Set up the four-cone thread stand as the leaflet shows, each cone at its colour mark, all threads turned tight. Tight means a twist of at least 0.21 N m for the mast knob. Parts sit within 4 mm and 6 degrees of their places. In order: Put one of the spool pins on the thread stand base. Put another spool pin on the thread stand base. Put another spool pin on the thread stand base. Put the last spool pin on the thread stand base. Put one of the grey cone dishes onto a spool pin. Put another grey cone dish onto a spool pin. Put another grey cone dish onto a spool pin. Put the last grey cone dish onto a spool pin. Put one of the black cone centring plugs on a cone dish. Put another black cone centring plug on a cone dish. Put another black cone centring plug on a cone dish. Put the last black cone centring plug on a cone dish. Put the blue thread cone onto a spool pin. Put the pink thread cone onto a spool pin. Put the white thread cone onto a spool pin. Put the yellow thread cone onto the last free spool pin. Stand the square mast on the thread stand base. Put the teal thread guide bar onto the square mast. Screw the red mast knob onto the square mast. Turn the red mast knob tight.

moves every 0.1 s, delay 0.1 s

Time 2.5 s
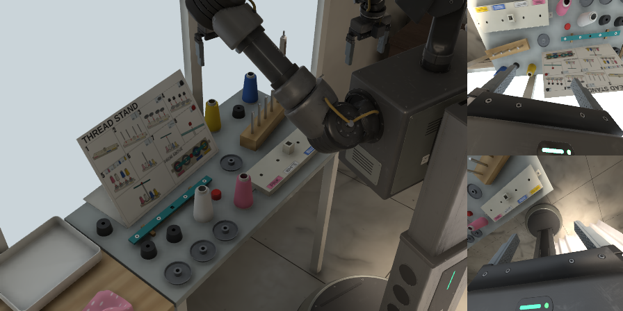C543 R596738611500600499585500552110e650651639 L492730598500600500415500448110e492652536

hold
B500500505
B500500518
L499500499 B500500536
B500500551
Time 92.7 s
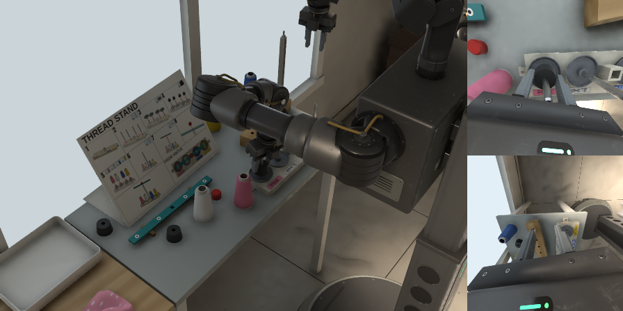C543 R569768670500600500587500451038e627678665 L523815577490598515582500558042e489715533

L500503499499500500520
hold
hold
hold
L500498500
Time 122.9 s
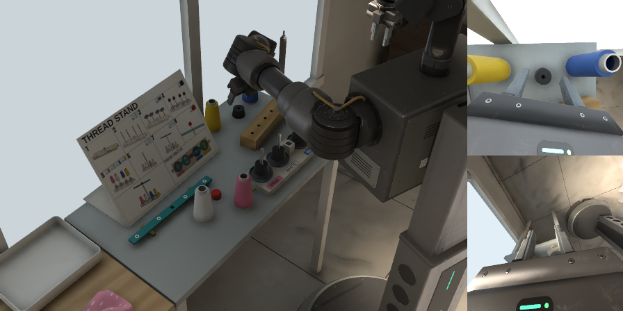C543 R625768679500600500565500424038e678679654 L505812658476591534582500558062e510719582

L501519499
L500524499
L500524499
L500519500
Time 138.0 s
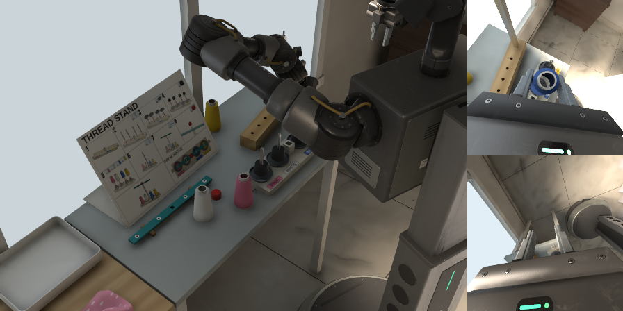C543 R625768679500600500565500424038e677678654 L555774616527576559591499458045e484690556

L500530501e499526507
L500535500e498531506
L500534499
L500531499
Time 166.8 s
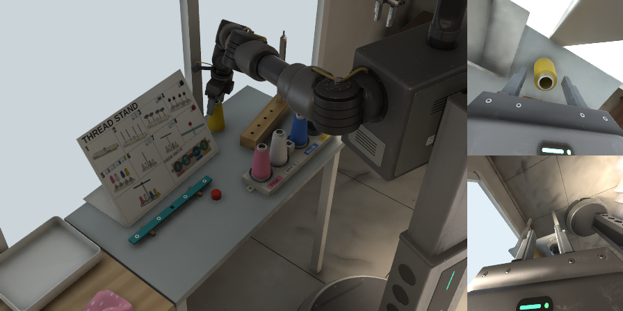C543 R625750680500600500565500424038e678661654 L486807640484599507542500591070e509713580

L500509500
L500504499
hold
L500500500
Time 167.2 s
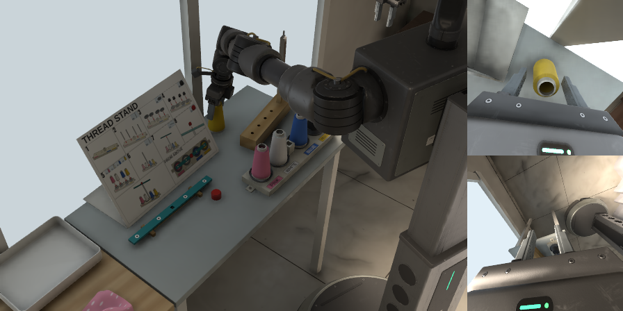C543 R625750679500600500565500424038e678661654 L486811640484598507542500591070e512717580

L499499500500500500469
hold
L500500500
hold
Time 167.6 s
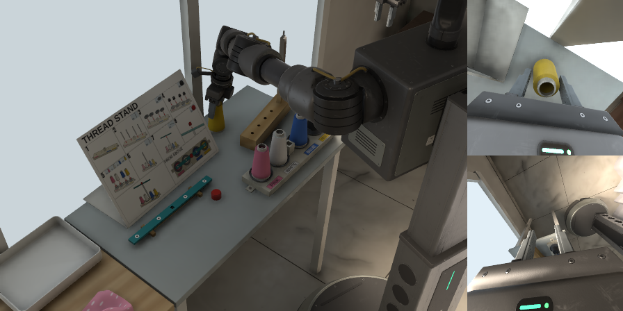C543 R625750680500600500565500424038e678661654 L486811640484598507542500591048e512717580

hold
hold
L500499500500500500492
L501493500
L502486500
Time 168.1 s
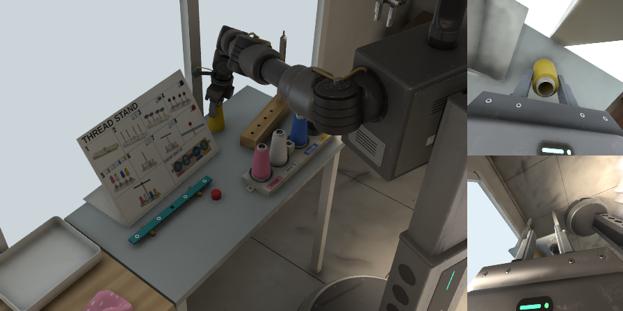C543 R625750680500600500565500424038e678661654 L486811640484598507542500591046e512717581

L508479499500499499500
L517475497500498499500
L532475496500497500500
L544477495500496500500
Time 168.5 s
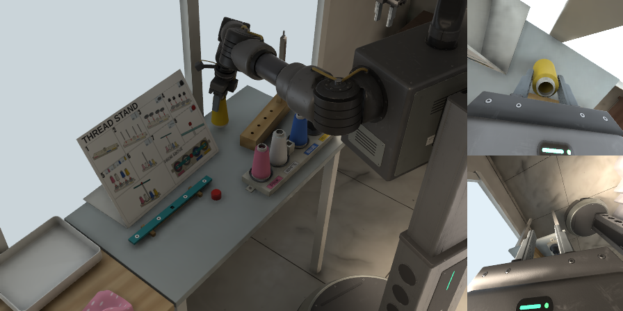C543 R625750680500600500565500424038e678661654 L491803639484598507540500592045e507711579

L552478495500495500500e499483501
L554477495500495500500e506483507
L556477495499495499500e513477509
L556477494499495499500e519472514
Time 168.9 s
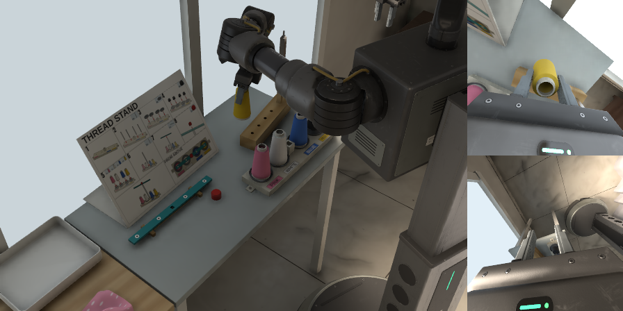C543 R625750680500600500565500424038e678661654 L511794637483598507534499594045e505704579

Re499499500 L556478493499495500500e525466515
L556478493499495500500e529465515
L555478494499495500500e534467515
L555477494500494499500e534471513
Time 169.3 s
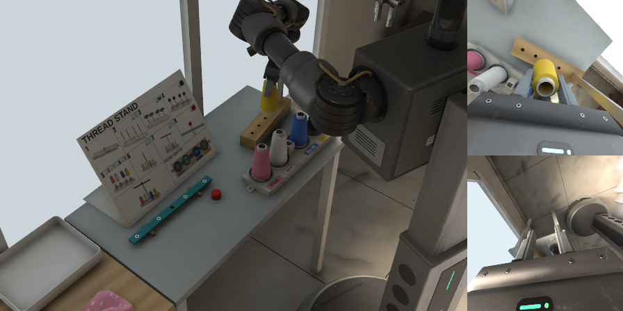C543 R625750680500600500565500424038e677661654 L533785635483598505528500596045e514692584

L555477494500495499500e536475512
L554478494500495500500e538476510
L551479494499495500500
L546482495499496500500
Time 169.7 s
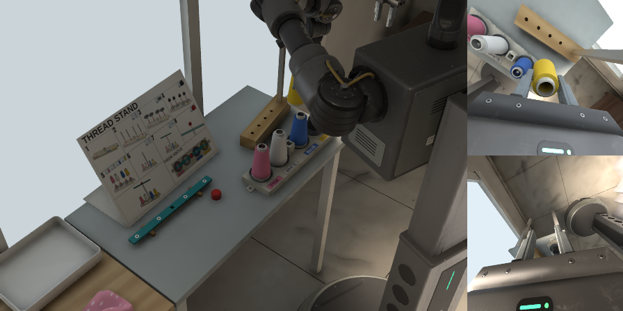C543 R625750680500600500565500424038e678661654 L554776633483598504521499598045e528681589

L534491496500497500500
L522499497500498500500
L511505498
L504506499
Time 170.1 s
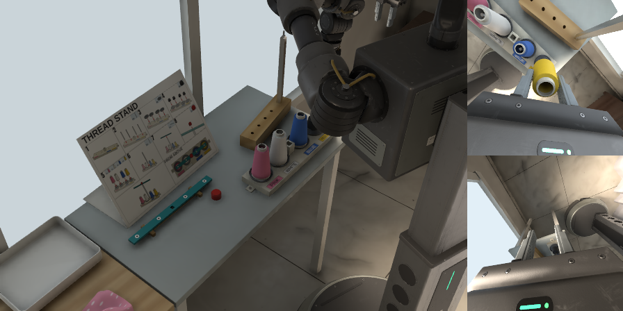C543 R625750680500600500565500424038e678661654 L567773631482598503517500599045e538679591

L501505500
hold
hold
hold
L499506500
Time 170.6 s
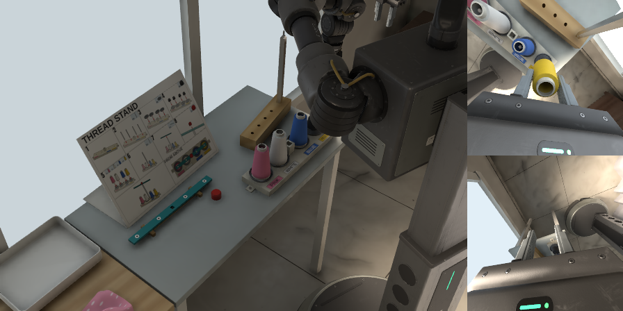C543 R625750680500600500565500424038e678661654 L568775631483598503517500599045e539680592

L499516500
L500528500
L500537499
L500539499
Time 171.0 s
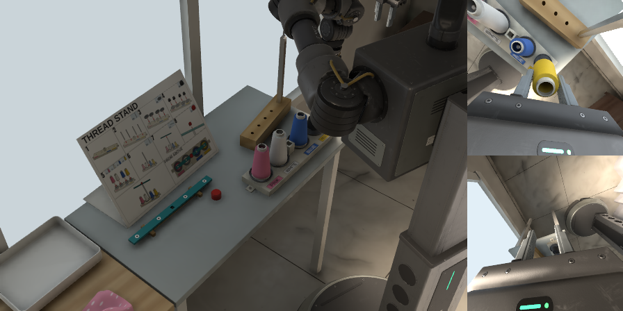C543 R625750679500600500565500424038e678661654 L567780631483598503517500599045e540684592

L500536500
L500532500
L500529499
L500525500
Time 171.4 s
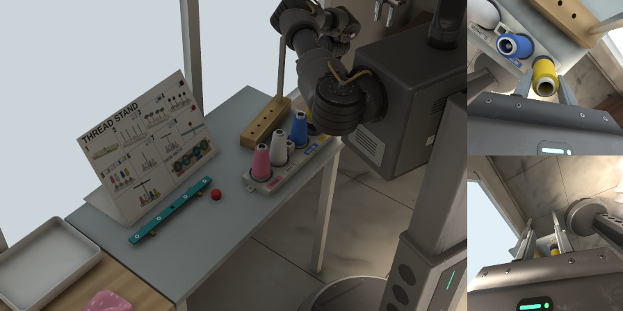C543 R625750680500600500565500424038e678661654 L567795631483598502517500599045e542696593

L500521500
L501514500
L500509500e498512498
hold
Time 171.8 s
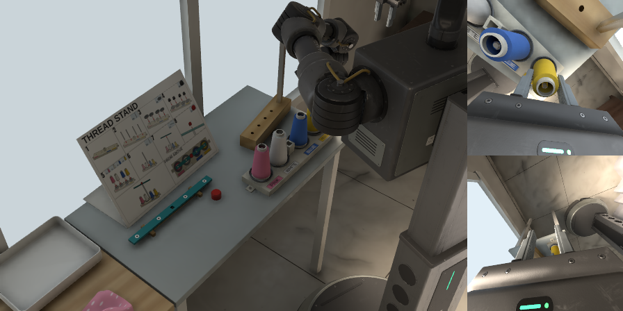C543 R625750680500600500565500424038e678661654 L567804631483598503517500599045e543702593

hold
hold
L499503499500500500524
hold
hold
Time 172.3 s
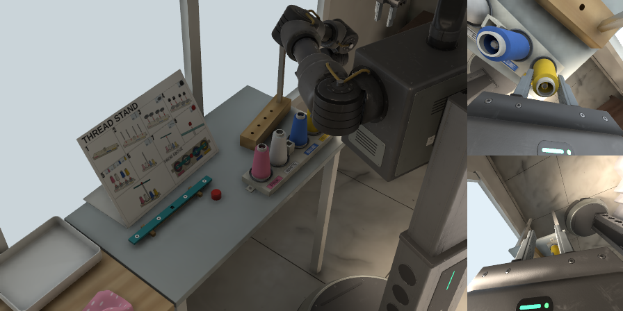C543 R625750679500600500565500424038e678661654 L568804631483598503517500599045e543704593

hold
L500500500
hold
L501498500
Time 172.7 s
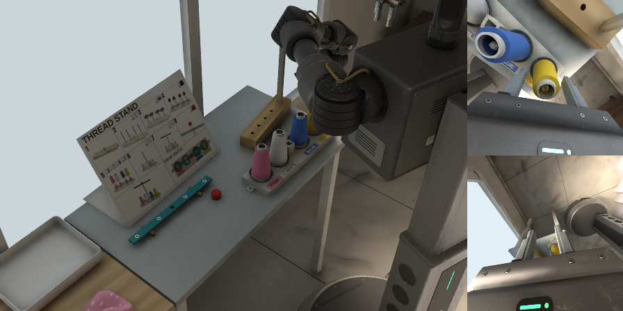C543 R625750680500600500565500424038e678661654 L567805631483598503517500599069e542705593

L500493500
L500485500
L498470501500498499500
L497458503500496498471
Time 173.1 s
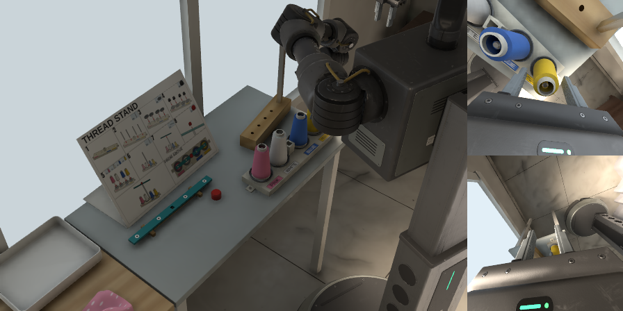C543 R625750680500600500565500424038e678661654 L567803631483598503517500599069e542703593

L493451508500490497500
L489449512499485496500e493460497
L485448516499480494500e492458495
L484447518500478493500e494458494
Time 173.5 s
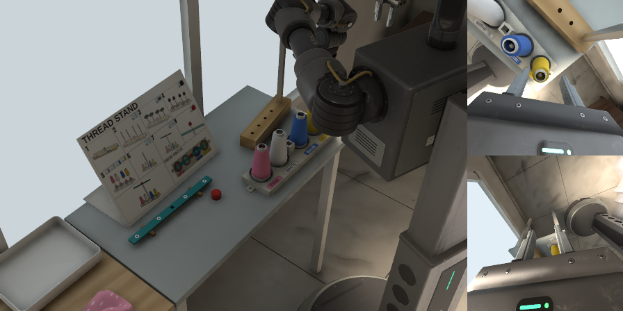C543 R625750679500600500565500424038e678661654 L565785634486599501505499600054e538690592

L484448519501477493500e493466493
L483447520501476493500e496469493
L482448520502476493500e496470492
L483449521503476493500e499470492
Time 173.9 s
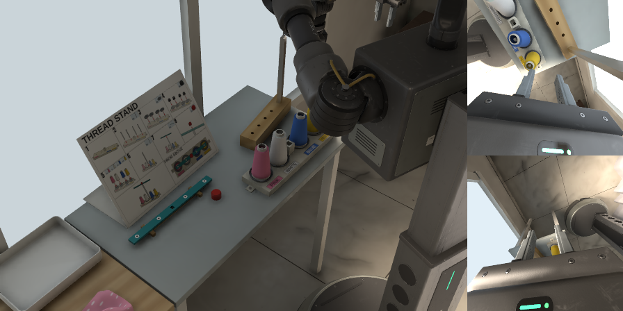C543 R625750680500600500565500424038e678661654 L559766640494600499478500597040e535675590

L481452523503474493500e502475493
L480456525504472493500
L479464526505472494500
L479475525505473494500
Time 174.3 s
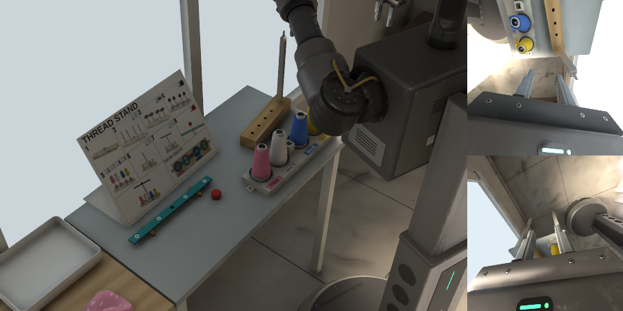C543 R625750679500600500565500424038e678661654 L551744651505600504441500581040e535665587

L481487522505476495500e499501500
L485497518505480497500e496503500
L490505512504487498500e494506501
L494510507502492499500e495510502
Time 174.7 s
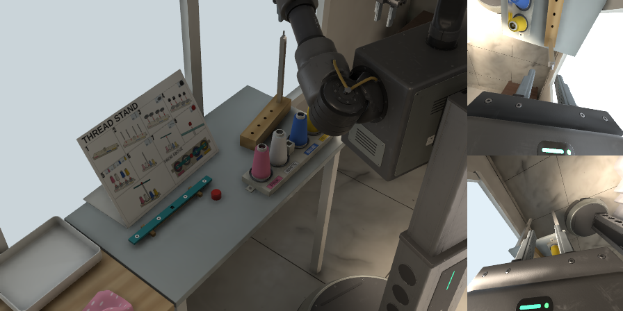C543 R625750680500600500565500424038e678661654 L544737659509599512418500557040e535666587

L497511503e496507501
L499509501
hold
L500501500
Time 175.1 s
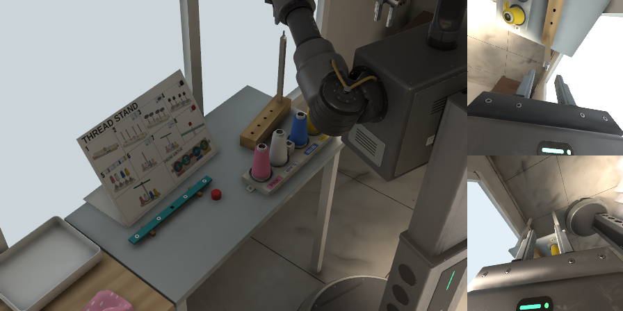C543 R625750680500600500565500424038e678661654 L542741661509599515414500551040e534668588

hold
hold
L500506500
L499513501
L498523502
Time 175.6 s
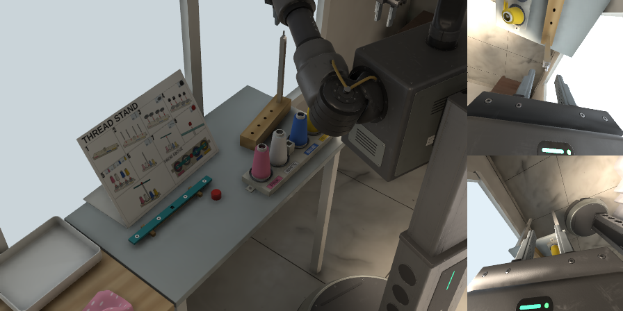C543 R625750679500600500565500424038e678661654 L542742661509599515414500551040e534669588

L498529502
L499534501
L500534500
L500530499501499500500
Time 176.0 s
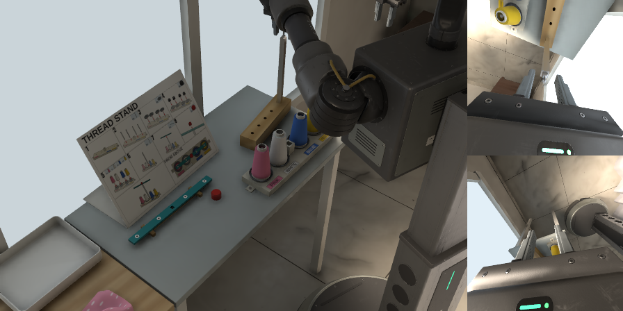C543 R625750680500600500565500424038e678661654 L542753662509599515414500551040e532676589

L500524499
L500516500
L500509500
hold
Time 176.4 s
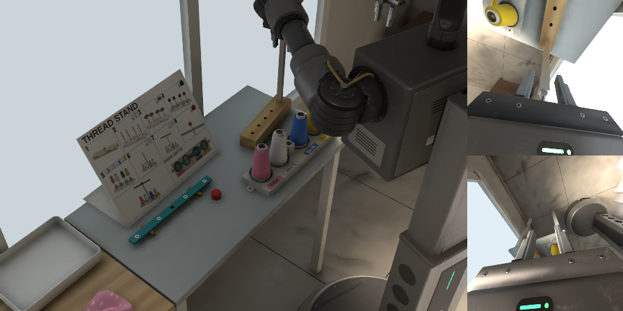C543 R625750680500600500565500424038e678661654 L542763662509598515414500550040e530682590

hold
hold
L500500500500500500468
hold
L500500500
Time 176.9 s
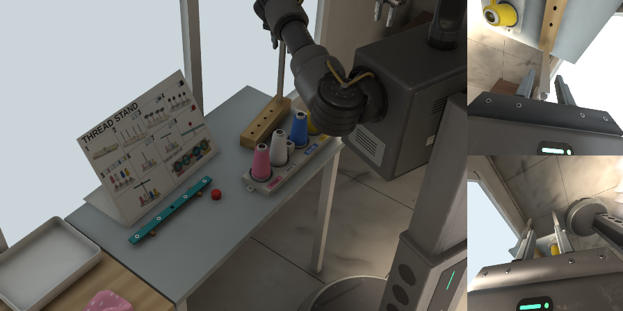C543 R625750680500600500565500424038e678661654 L542764662509598515414500550040e530683590

hold
hold
hold
L500496500
L500489500
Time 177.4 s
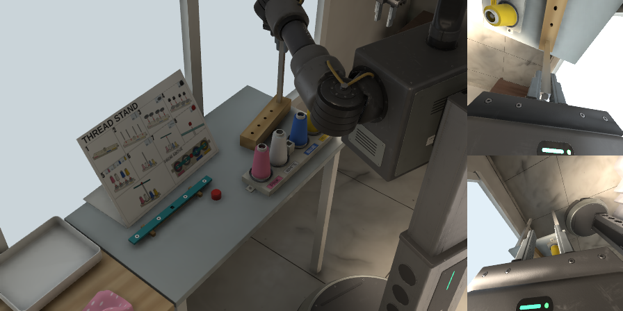C543 R625750680500600500565500424038e678661654 L542764662509598515414500550016e530683590

L500475500
L500459499
L500449494
L501445487500501501500
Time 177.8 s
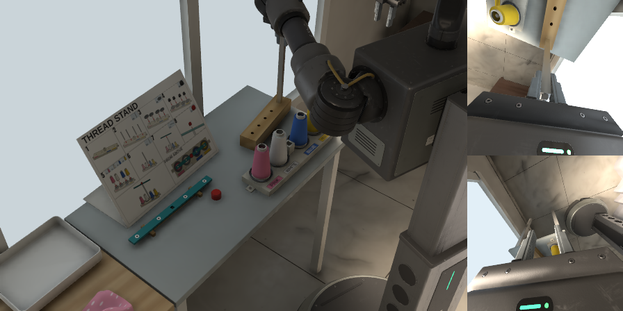C543 R625750680500600500565500424038e678661654 L542756662509598515414500550016e531678589

L501452475500502500500e477460480
L502462462500503500500e462464473
L502474450500504499500e452470467
L504482443500505499500e453473463
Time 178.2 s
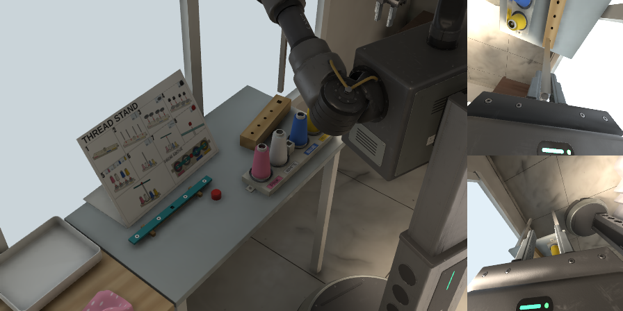C543 R625750680500600500565500424038e678661654 L543737654508598515415499552016e523663582

L504488439499505499500e457478463
L505490438499505500500e462484464
L505492438499505500500e466489466
L506493439499505499500e469491467
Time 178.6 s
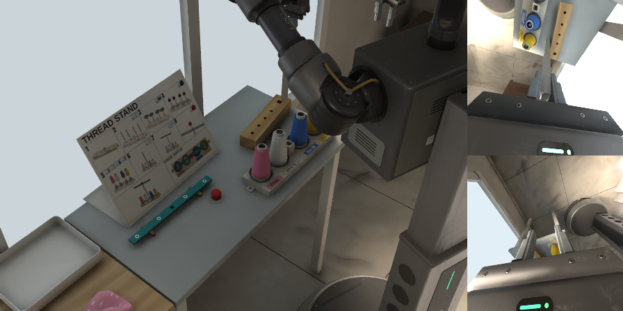C543 R624750679500600500565500424038e678661654 L544732634510598515418499557016e505654568

L504498445499505499500
L503508454499504499500
L502518467499503500500
L502525481
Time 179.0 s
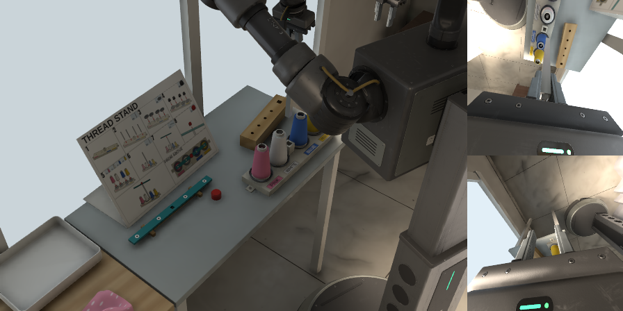C543 R625750679500600500565500424038e678661654 L545731609511598515422499563016e495652556

L502523492
L501516497
L500507499
L500503499
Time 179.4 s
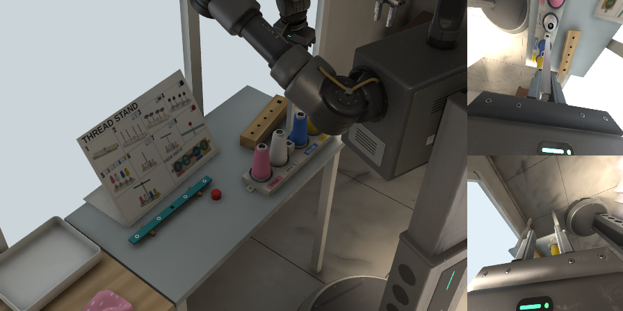C543 R625750680500600500565500424038e678661654 L546739604511598514423500564016e492658557

hold
hold
hold
hold
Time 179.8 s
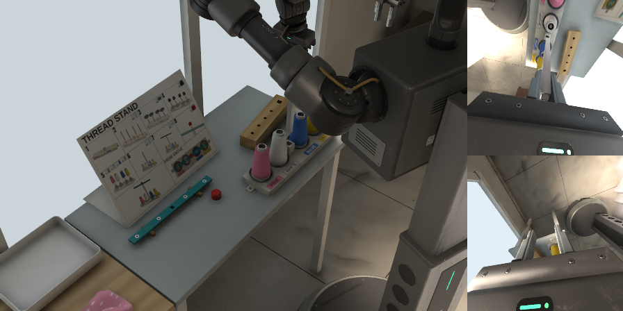C543 R625750679500600500565500424038e678661654 L546740604511598514423500564016e491658557

L501503499
L501507499
L501511499
L501512500
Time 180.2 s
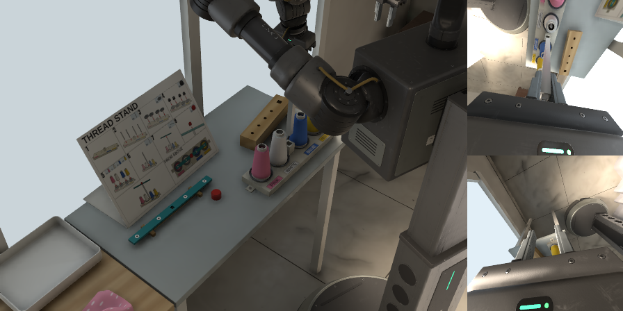C543 R625750679500600500565500424038e678661654 L546742604511598514423500564016e491659558

L501514500
L501514500
L500514500e501507504
L500513499
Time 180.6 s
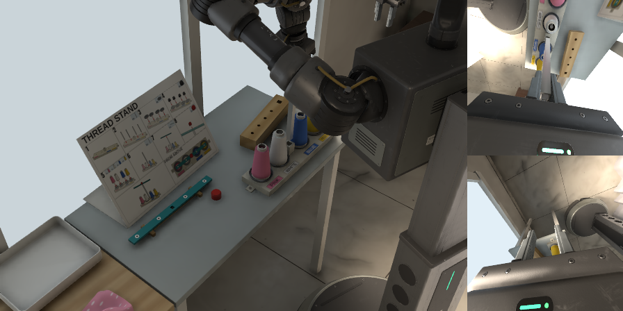C543 R625750680500600500565500424038e678661654 L546748604511598514423500564016e491663560

L500511500
L500510500
L500508500
L500506500
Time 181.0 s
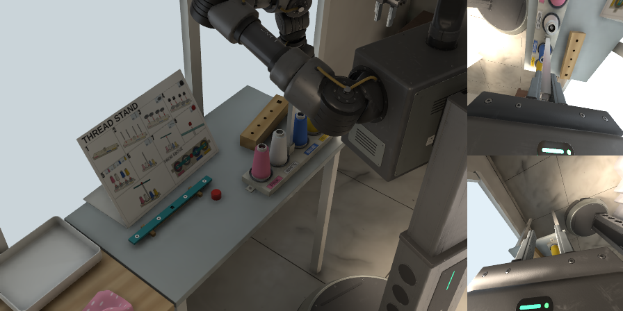C543 R625750680500600500565500424038e678661654 L546753604511598514423500564016e491666561

hold
hold
L500499499
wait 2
L500504500
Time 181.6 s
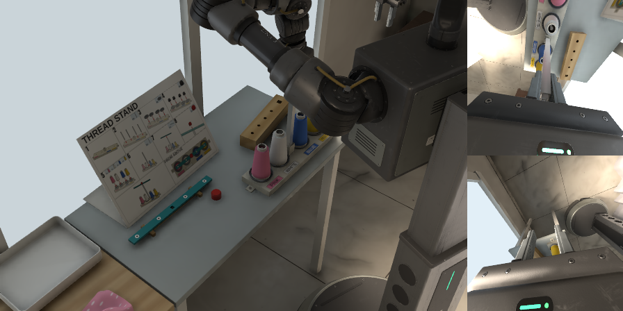C543 R625750680500600500565500424038e678661654 L546754604511598514423500564016e491667561

L500510500
L500513500
L500513500
L501511499
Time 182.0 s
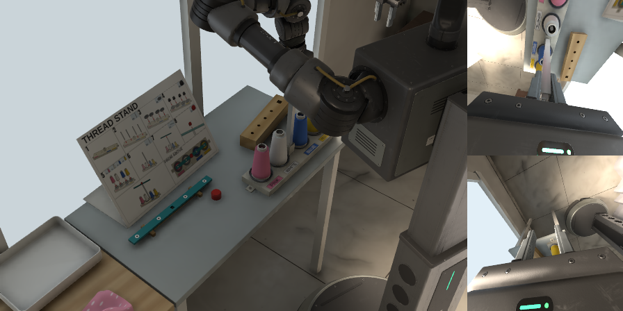C543 R625750680500600500565500424038e678661654 L546757604511598514423500564016e491670562

L501507499
L500503499
hold
L500502500
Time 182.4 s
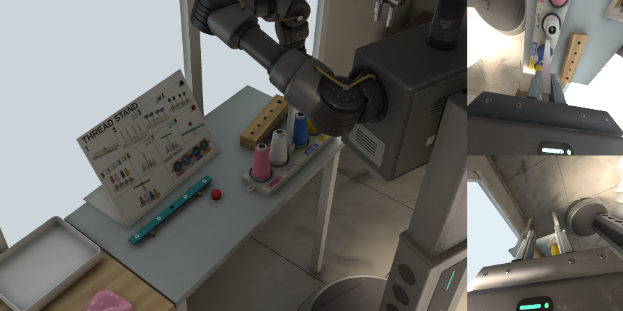C543 R625750679500600500565500424038e678661654 L547760604511598514423500564016e491672563

hold
hold
L500503500500500500524
hold
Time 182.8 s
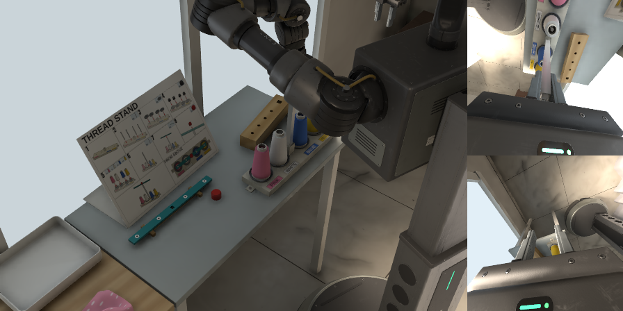C543 R625750679500600500565500424038e678661654 L547760604511598514423500564016e491672563

hold
hold
hold
hold
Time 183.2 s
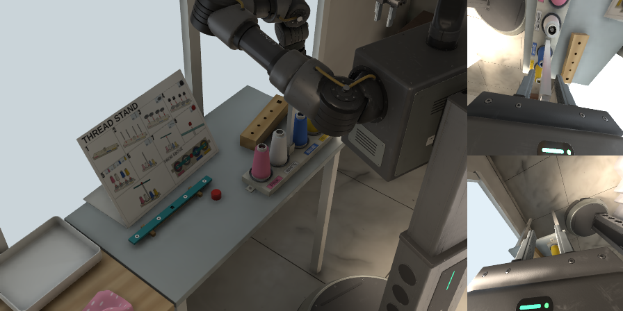C543 R625750680500600500565500424038e678661654 L546761604511598514423500564040e491673563

L500495499
L500489499
L498484499
L495482496
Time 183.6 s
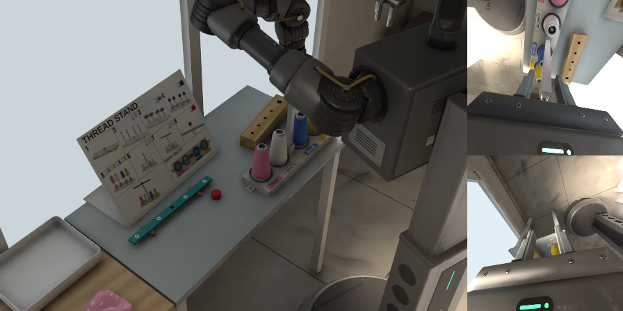C543 R625750679500600500565500424038e678661654 L546759604511598514423500564040e491671563

L488489491499500500508
L479502485499500501500e486498483
L468516479498500501500e478508477
L460524473498500501500e474514471
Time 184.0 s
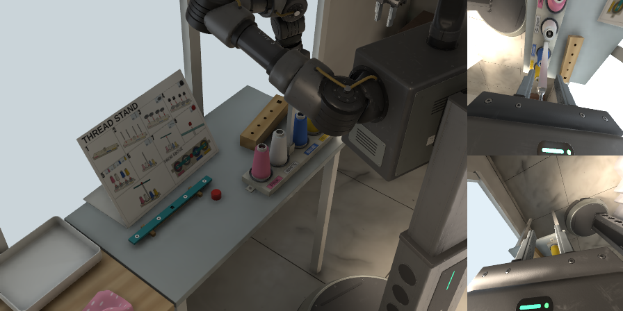C543 R625750680500600500565500424038e678661654 L542755601511599513423500564040e487669558

L456528470498500501500
L455529469498500502500
L455529469498500502500
L456529468498500502500
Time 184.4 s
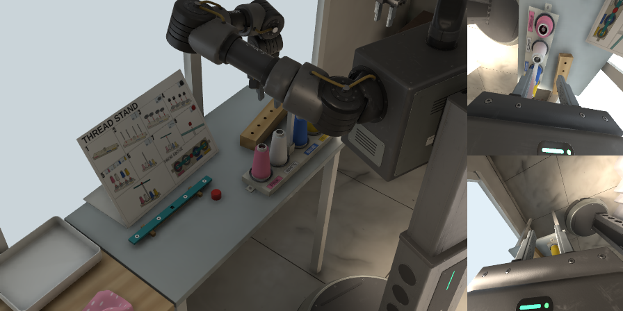C543 R624750680500600500565500424038e678661654 L525766590509599511423500564048e476676545

L456529469498500502500
L455529469498500502500e482518459
L455530469498500502500e485516460
L455529469498500502500
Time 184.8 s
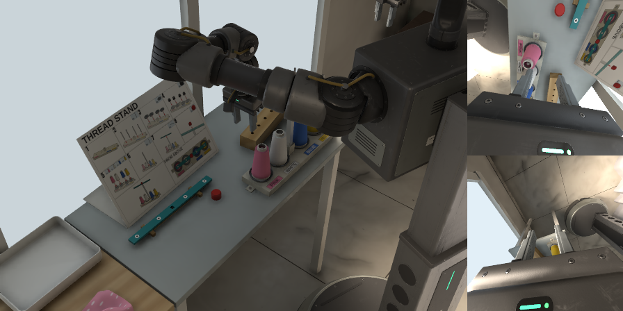C543 R625750679500600500565500424038e678661654 L510776579507599508423500564048e468684529

L456529469498500502500
L455528469498500502500
L455528469498500502500
L456528470499500502500e497512469
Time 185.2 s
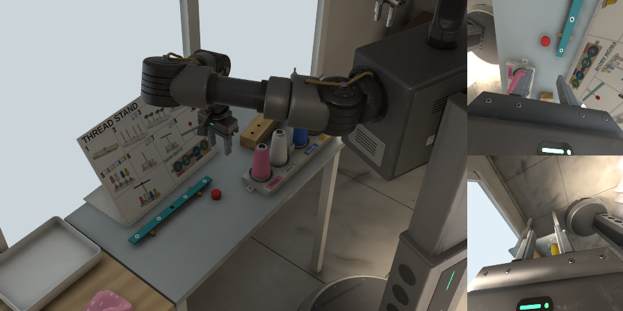C543 R625750679500600500565500424038e678661654 L490789565505600505423501564048e463691513

Re499500500 L456529470498500502500e498512471
Re499500500 L455529470498500502500e499518472
L456528470498499502500
L457527470499499502500
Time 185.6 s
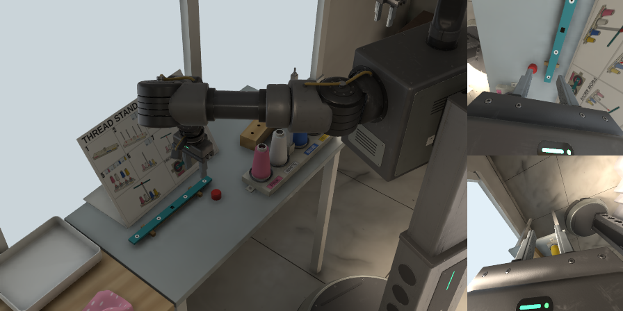C543 R625750679500600500565500424038e678661654 L472800554503600502423501564048e462697502

L464525475499500502500
L475523482499500502500
L486518491
L494512497
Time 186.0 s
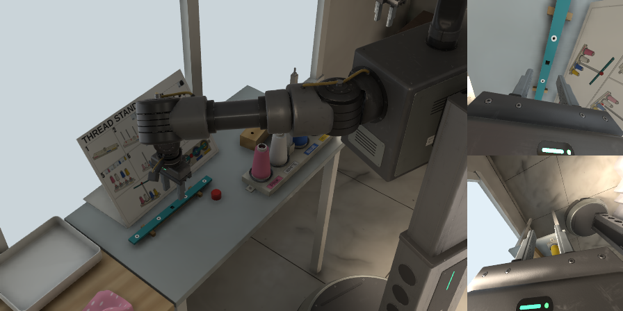C543 R624750679500600500565500424038e678661654 L458811543501600500423500564048e463703496

L499507500
hold
hold
hold
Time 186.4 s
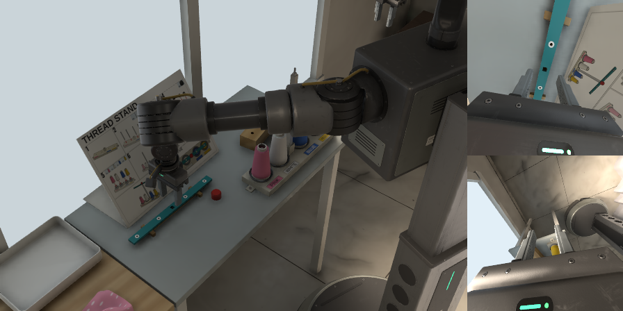C543 R625750680500600500565500424038e678661654 L456815543500600500423500564048e463704496

L500504500
L500510500
L501518500
L501524500
